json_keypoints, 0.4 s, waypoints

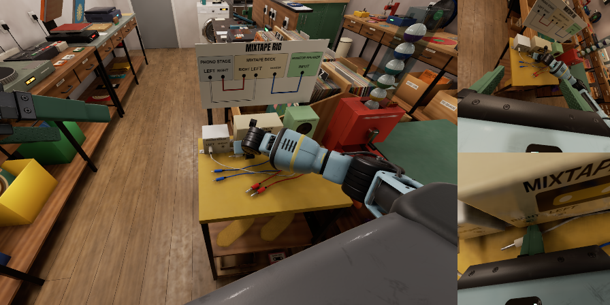R 655 -294 840, 59 -14 -80, -23 -97 0, 0. L 408 97 1249, 53 -64 -56, -48 -77 42, 110. Base. Camera 138 -29 1403, 67 -25 -70, -35 -94 0
{"right": {"points": [584.3, -277.7, 935.5, 657.3, -284.5, 840.0, 652.6, -304.0, 839.9]}, "left": {"points": [344.5, 173.3, 1316.7, 376.7, 47.0, 1276.3, 439.5, 147.2, 1222.2]}, "base": [0.0, 0.0, 0.000]}

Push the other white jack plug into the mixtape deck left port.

{"right": {"points": [564.5, -272.4, 935.0, 635.5, -279.5, 837.9, 630.8, -299.0, 838.0]}, "left": {"points": [344.4, 172.6, 1316.7, 376.8, 46.4, 1276.2, 439.3, 146.7, 1222.1]}, "base": [0.0, 0.2, 0.000]}
